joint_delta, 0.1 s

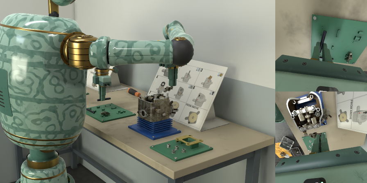R joints 99 43 -84 102 -128 118 109, 492 -202 219, 0 0 -100, 100 0 0, 4. L joints 78 55 -88 113 103 -98 83, 429 257 58, -1 2 -100, -10 -99 -2, 9. Torso joints 312. Base. Camera -551 -1404 606, 57 78 -26, 81 -58 1

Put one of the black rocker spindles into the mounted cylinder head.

L541450510510560442392492 B500500500
